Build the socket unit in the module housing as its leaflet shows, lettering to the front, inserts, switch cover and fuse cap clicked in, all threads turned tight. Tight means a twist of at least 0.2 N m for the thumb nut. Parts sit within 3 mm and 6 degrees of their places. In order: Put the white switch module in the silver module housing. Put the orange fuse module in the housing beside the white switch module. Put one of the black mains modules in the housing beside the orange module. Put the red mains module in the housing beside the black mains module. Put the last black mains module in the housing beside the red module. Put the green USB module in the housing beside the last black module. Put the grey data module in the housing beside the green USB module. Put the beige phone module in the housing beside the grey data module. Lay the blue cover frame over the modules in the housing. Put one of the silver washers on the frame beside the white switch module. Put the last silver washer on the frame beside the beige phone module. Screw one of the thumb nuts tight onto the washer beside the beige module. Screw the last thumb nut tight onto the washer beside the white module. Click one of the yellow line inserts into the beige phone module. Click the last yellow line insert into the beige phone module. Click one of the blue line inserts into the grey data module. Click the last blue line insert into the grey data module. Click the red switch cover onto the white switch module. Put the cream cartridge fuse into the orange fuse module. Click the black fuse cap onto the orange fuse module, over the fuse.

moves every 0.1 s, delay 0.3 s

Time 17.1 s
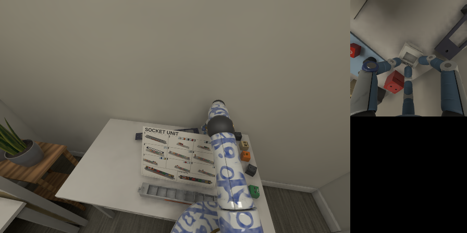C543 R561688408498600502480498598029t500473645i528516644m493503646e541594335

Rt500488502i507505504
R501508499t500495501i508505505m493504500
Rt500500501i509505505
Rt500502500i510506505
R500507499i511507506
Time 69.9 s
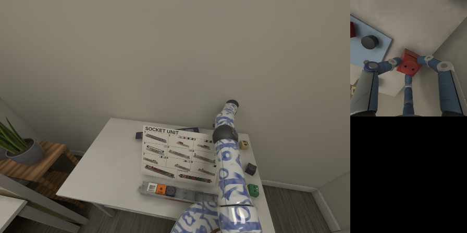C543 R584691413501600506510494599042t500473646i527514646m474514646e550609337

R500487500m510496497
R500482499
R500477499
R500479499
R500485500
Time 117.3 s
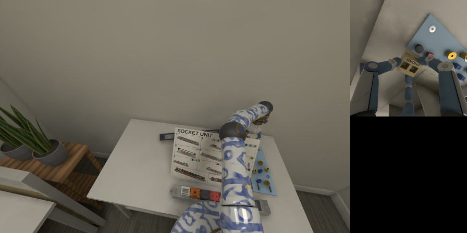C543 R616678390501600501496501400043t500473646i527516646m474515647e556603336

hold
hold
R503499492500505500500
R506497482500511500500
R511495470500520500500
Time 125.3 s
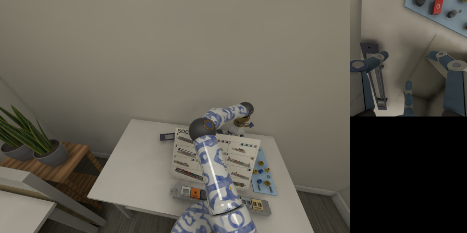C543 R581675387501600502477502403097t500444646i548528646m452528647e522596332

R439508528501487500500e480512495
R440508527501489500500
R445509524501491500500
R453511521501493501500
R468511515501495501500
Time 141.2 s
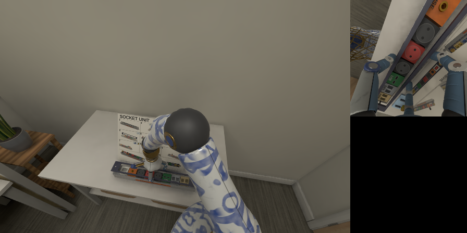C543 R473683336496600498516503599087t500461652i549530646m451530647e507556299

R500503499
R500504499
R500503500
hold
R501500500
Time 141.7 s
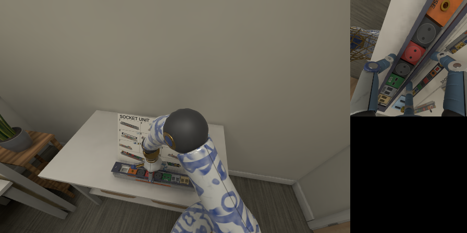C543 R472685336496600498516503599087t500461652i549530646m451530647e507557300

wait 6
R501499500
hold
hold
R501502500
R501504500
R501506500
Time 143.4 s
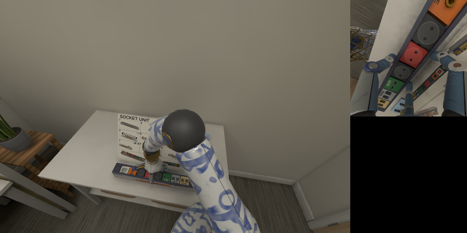C543 R473688336496600498516503599087t500460652i549530646m452530646e506558301

R500501500
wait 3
R500502500
R500505500
R501506500
R501504500
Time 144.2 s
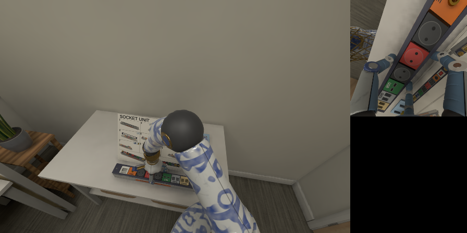C543 R473690336496600498516503599087t500461652i549530646m452530646e505559302

R500502500
R500502500
hold
hold
hold
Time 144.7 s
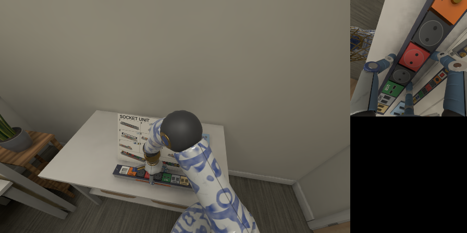C543 R473691336496600498516503599087t500460652i549530646m452530646e504560303

Rt500503500i500498500m500498500
Rt500499500i500500501m500500501
Ri501501500m499500500
R500500500t500499500i502501500m498501500
Rt500498500i502501500m498501500
Rt500497499i503501500m497501500
Rt500495497i507503500m493503500
Rt500490495i511505500m488505500
Rt500483496i514507500m485507500
Rt500485498i510505500
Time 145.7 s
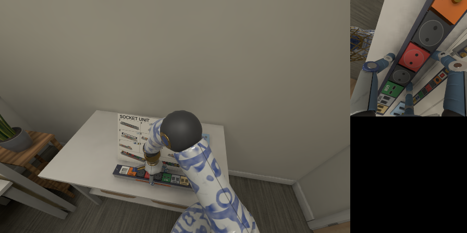C543 R473692336496600498516503599093t500457652i552532647m450532647e504561303

Rt500491499i504502500m496502500
Rt500498499i499499500m501499500
Ri497498500m503498500
Ri497497500m504497500
Ri497497500m504497500
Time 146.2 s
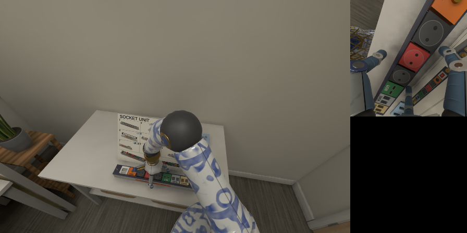C543 R473692336496600498516503599128t500439647i566539647m434539647e504561303

Ri496498500m504498500
Ri496498500m503498500
Ri496498500m503498500
Ri496498500m504498500
Ri496498500m504498500
Ri496498500m504498500
Ri496497500m504498500
Ri497498500m503498500
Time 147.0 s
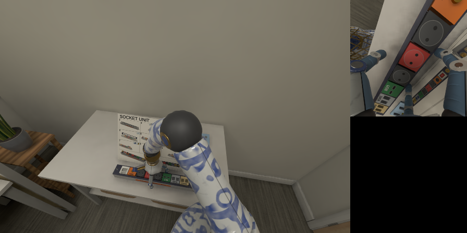C543 R473692336496600498516503599113t500439646i557533647m443533647e504561303

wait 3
R500499500
R500497500
R500493500
R501489499
R501484499
R500478500
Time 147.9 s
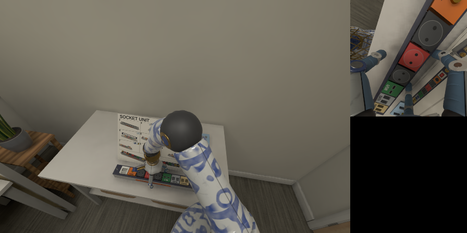C543 R473691336496600498516503599107t500439646i553531647m447531647e505560302

R500477500
R500482500
R501489500
hold
R500499500
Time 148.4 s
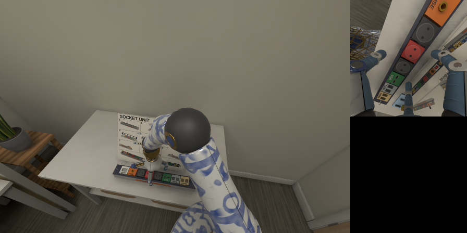C543 R473681336495600498516503599106t500439646i553531647m447531647e508554297

hold
hold
hold
hold
Rt500497501i503501500m497501500
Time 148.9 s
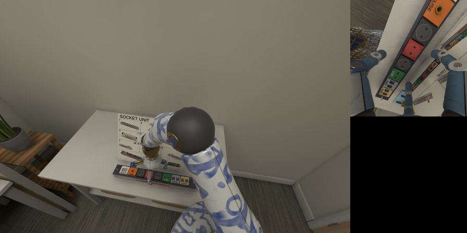C543 R473679336496600498516503599106t500439646i553531647m447531647e509553297

Rt500490502i508505501m491505501
Rt500485501i514508500m486508500
Rt500486500i515509500m485509500
Rm490506499
Rt500494499m496503499
Ri501500500
hold
R501499500t500505500i497498500m502499500
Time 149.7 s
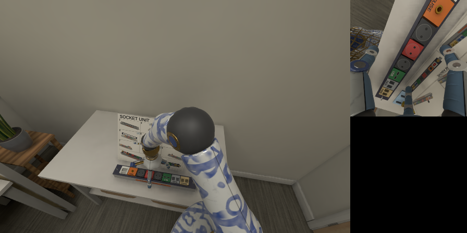C543 R473679336495600498516503599142t500421647i571541647m429541647e509553297

R507496500t500512500i493496500m507496500
R516492499t500512500i490495500m510494500
R530490497t500509500i491495500m510494500
R544490495t500506500i491495500m510494500
R555490493t500505500i492495500m510494500
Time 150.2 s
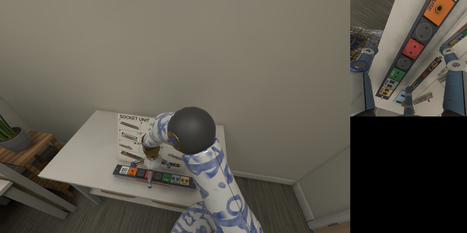C543 R474678336496600498516503599139t500424647i568539647m432539647e510553297

R563490493500500499500t500505500i492495500m510494500
R566490494t500505500i492495500m510494500
R566491498t500506500i491495500m510494500
R565493506499501498500t500507500i491495500m510494500
R564496516t500508499i491495499m510494496
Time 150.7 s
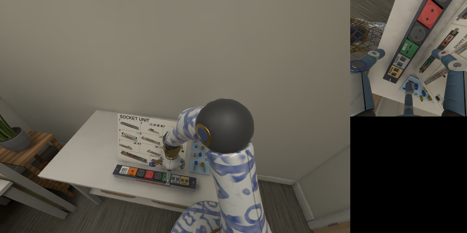C543 R499673333495600498516502599108t500437647i554531647m449530647e524544292

R558499529500500498500t500508500i490495497m510494492
R551503541t500508500i490494493m510494489
R541507551t500508500i490494489m510494489
R531509558500500498500t500511494i489494488m510494493
R522511562501500498500t500512490i490494492m509495497
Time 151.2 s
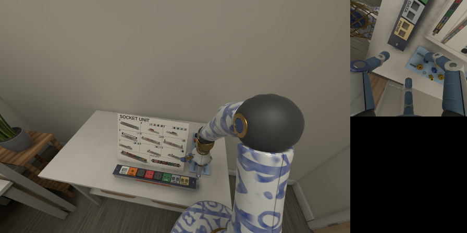C543 R536670342497600499516502599074t500449647i538522645m466519641e541543295

R517512564t500511488i491495496m505497499
R515513565t500512491i495497499m504498500
R514514565502500499500t500509495i496497500
R513517565t500507498
R513520563502500499500t500504500i499500500
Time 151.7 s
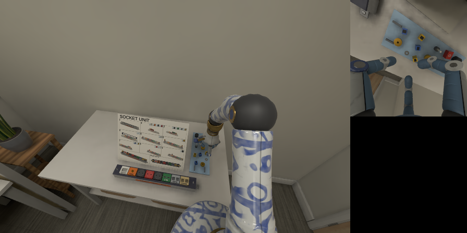C543 R549675370498600498516502599043t500464637i524514633m478512633e545556312

R511526552t500500499i496498498m504498498
R508530539502501499500t500502500i499500500m501500500
R503527523t500502499i498499499m502499499
R500520510t500505499i495497498m504497498
R499511503t500501500i500499500m499500500
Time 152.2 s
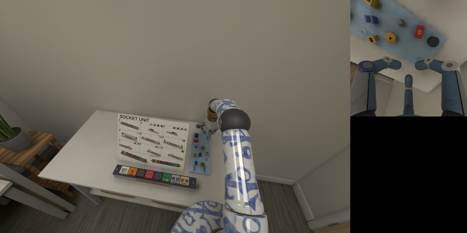C543 R556685402499600498516502599031t500475633i520511632m481511632e549585331

R500505501t500501501i502501501m497501501
hold
hold
hold
hold
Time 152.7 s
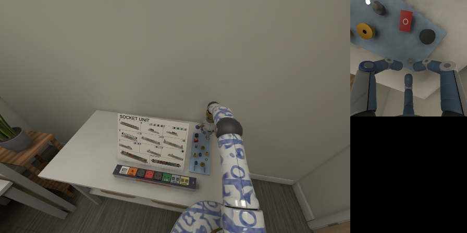C543 R557694409500600499517501599026t500477632i517510631m482510632e549597335

hold
R498506502
R497512504
R497514503
R499512501501500499500
R500509500
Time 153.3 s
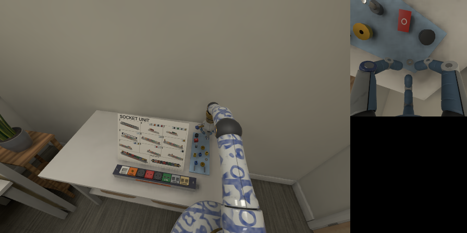C543 R557696409500600500517500599029t500478633i519511632m480511632e549598336

R500507500
hold
hold
Rt500503500i498499500m502499500
Rt500505500i496498500m504498500
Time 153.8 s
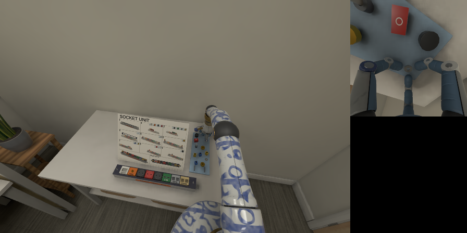C543 R556701410501600500517500599029t500478632i519511632m480511632e549603337

hold
Rt500503501i496498501m504498501
Rt500503501i497498501m504498501
Rt500503501i496498501m504498501
Rt500504500i496498500m504498500
Rt500504500i496498500m505498500
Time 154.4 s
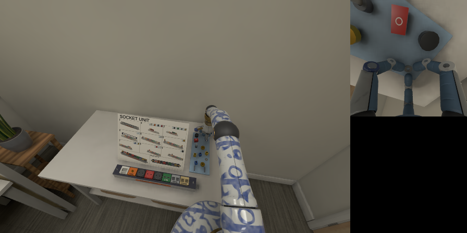C543 R556701410501600501517499599019t500483632i515509632m484509632e549603337

Rt500502500i498499500m502499500
Rt500501499i497498498m503498498
Rt500503497i495497496m505497496
hold
Rt500503498
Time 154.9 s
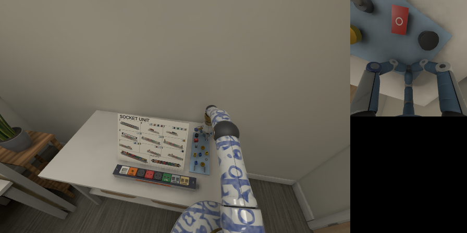C543 R556701410501600501517499599012t500486633i512507633m488507633e549602337

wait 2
R500500500
R500498500
R500494500
R500490499
R500486499
R500481497500499500500
R497471488499497500500
R494465474499495500500
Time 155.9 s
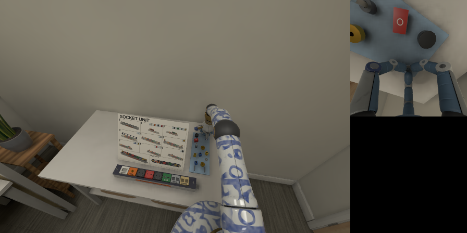C543 R556697410500600501517499599012t500486633i512507633m488507633e548599336

R489469457500491500500
R486477443499488501500
R484483436499487501500
R483485435499487500500
R480486436498487500500
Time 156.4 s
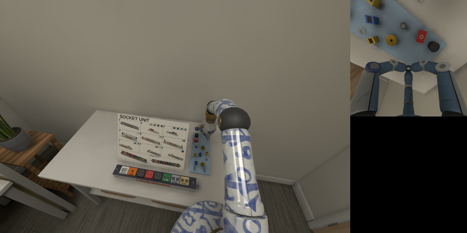C543 R552682393500600501504499600012t500486633i512507633m488507633e547572325

R476488438498487500500
R467490443498488500500
R458491448498489500500
R449494458498490500500
R443497467498492500500
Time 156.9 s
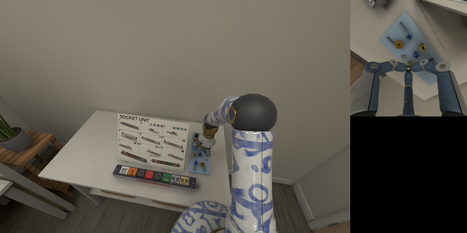C543 R542676362500600502483498598012t500486633i512507633m488507633e544553309

R438499478499495500500
R435501487499497500500
R433503493
R432504498500499501500
R433505500500499501500
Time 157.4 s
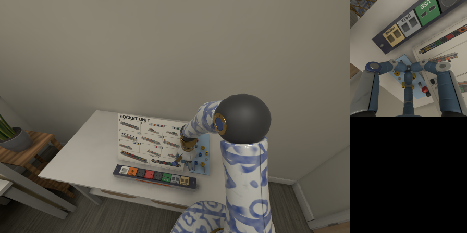C543 R512673344501600501469500595012t500486633i512507633m488507633e532546297

R434505500500499501500
R433505500
R433504500
R434504500501499501500
R433505500
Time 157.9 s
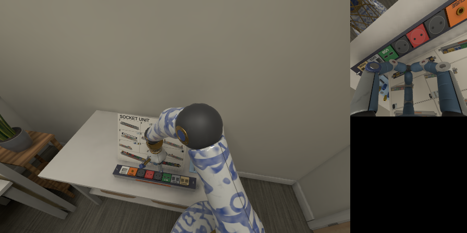C543 R472676343501600500467501594012t500486633i512507633m488507633e509555300

R433505500500499501500
R434505501
R441507501501499501500
R450509500
R466510501
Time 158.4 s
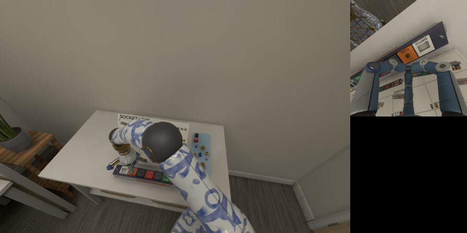C543 R439678342501600499466501594012t500486633i512507633m488507633e494568301

R482510502
R493506502
R497502501
hold
hold
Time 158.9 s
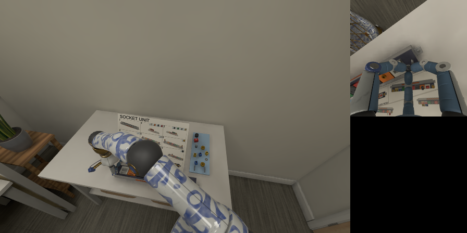C543 R419683342501600500465501594012t500486633i512507633m488507633e480587300

hold
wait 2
R500503502
R499505503
R498506503
R498505503500500501500
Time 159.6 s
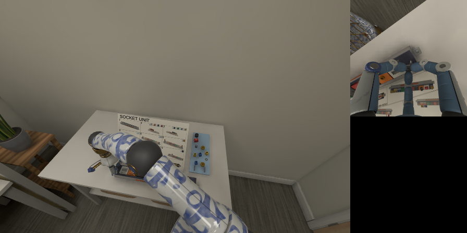C543 R419683342500600500465500594012t500486633i512507633m488507633e480587300

R499503502
hold
R500500500
hold
hold
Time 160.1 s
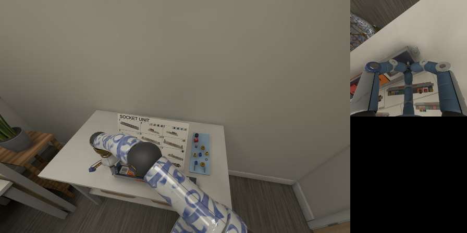C543 R418686344499600500465500594012t500486633i512507633m488507633e480590302

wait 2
R500503500
R501506500
R501507500
R500507500
R500507500
R500506500
hold
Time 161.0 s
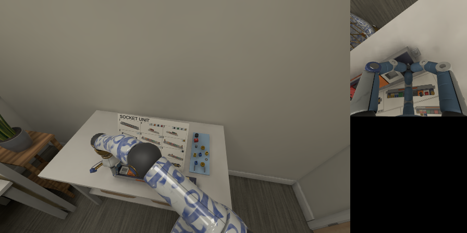C543 R418689344499600500465500594012t500486633i512507633m488507633e479591302

R500501500
hold
hold
Rt500502499i496498498m504498498
Rt500501499i499499499m501499499
R500499500t500499500i501500500m499500500
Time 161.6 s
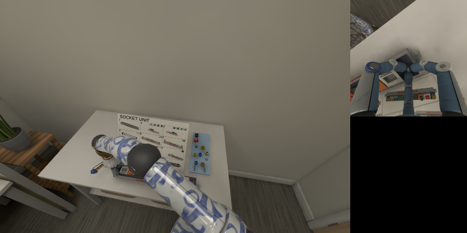C543 R418691344499600500465500594012t500486633i512507633m488507633e479593302

Rt500498500i501501500m499501500
Rt500497500i502501500m498501500
Rt500494500i506503500m494504500
Rt500493500i507504500m493504500
Rm495503500
hold
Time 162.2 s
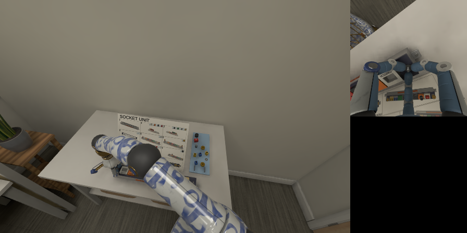C543 R418691344499600500465500594016t500484633i513507633m486507633e479593302

Ri501501500
hold
R500497500
R501494500
R503489499
R508484499
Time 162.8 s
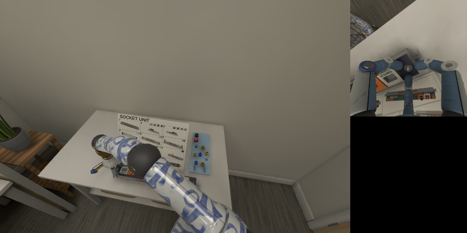C543 R418691344499600500465500594029t500477633i520511633m481511633e479593302

R523483499
R540483498
R555487497
R564492496
R567496496
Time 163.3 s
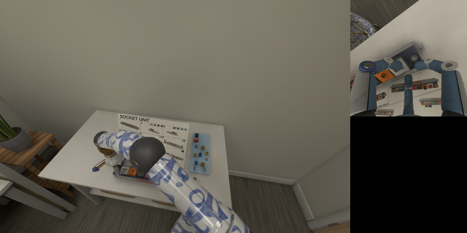C543 R428683343499600500465499594029t500477633i520511633m481511633e486579301

R567498497
R568499497
R568500497
R568499496
R567499497
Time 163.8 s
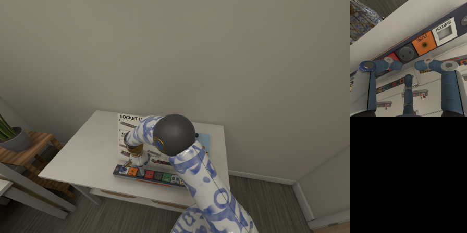C543 R463681342499600501465499594029t500477633i520511633m481511633e504559301

R568499498
R567500500
R567501503
R566502507
R564504513499500499500
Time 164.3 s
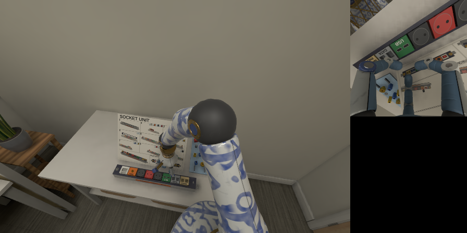C543 R500680341499600501465499594029t500477633i520511633m481511633e524550301

R561506520
R558509530
R552512536500500499500
R544515536
R535516532
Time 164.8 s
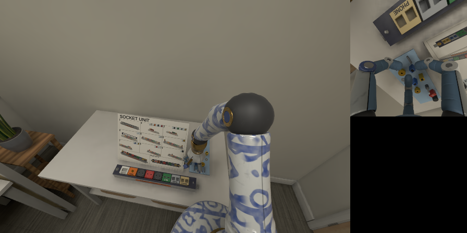C543 R534683350499600500465500594029t500477633i520511633m481511633e542552307

R523514522
R511512512
R504508505
hold
R500501500
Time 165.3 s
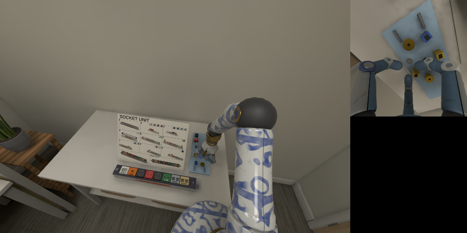C543 R550690364500600499465501594029t500477633i520511633m481511633e551561316

hold
hold
hold
hold
R499507500500501500500
R498514500500502500500
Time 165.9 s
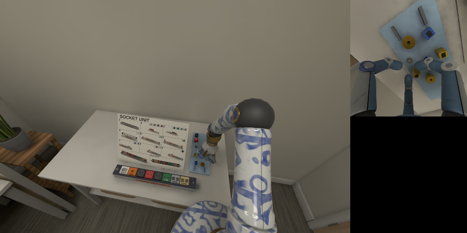C543 R551692365500600500465500594029t500477633i520511633m481511633e552563318

R498517501
R499516500
R500512500
R500507500
R500503500501500500500
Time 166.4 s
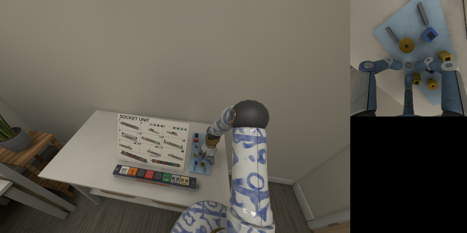C543 R550698365500600500467500594029t500477633i520511633m481511633e551566320

hold
hold
Rt500503500i498499500m502499500
Rt500505500i496498500m504498500
Rt500505500m504498500
Rt500504500i496498500m504498500
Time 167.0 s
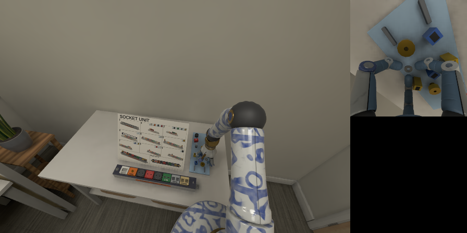C543 R550701365500600501467499594029t500477632i519511632m481511632e551568322

Rt500503500i496498500m504498500
Rt500503500i496498500m504498500
Rt500503500i496498500m504498500
Rt500503501i496498501m504498501
Rt500501501i499499501m501499501
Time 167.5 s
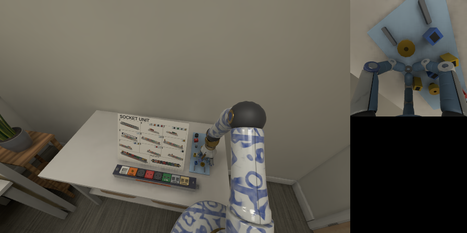C543 R550701365500600501467499594015t500485632i513508632m487507632e551568322

Rt500501499i498498498m502499498
Rt500502497i496497496m504497496
hold
Rm504498497
hold
